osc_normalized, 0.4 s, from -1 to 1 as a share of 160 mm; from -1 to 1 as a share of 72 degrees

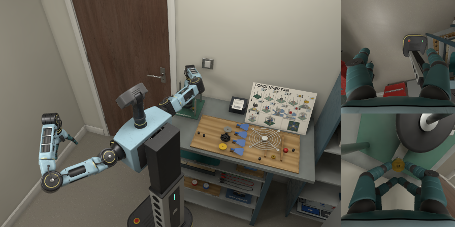R 256 -717 77, -1 2 -100, 64 77 0, 20, tips 19 -18 131, 19 19 131, -19 6 127, -19 -8 127. L 339 321 314, 0 0 -100, 0 -100 0, 112, tips 19 66 131, 19 -66 131, -19 -66 131, -19 66 131. Base. Camera -752 657 1457, 48 -54 -69, -77 -64 -4

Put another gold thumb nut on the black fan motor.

[-0.001, -0.002, -0.096, 0.004, 0.006, -0.007, 0.91, 0.000, 0.000, 0.000, -0.006, 0.000, 0.000, 0.000, 0.000, 0.000, 0.000, 0.000, 0.000, 0.000, 0.000, 0.000, 0.000, 0.000, 0.000, -1.00, 0.000, 0.000, 0.000, 0.000, 0.000, 0.000, 0.000, 0.000, 0.000, 0.000, 0.000, 0.000, 0.000, 0.000, 0.000]
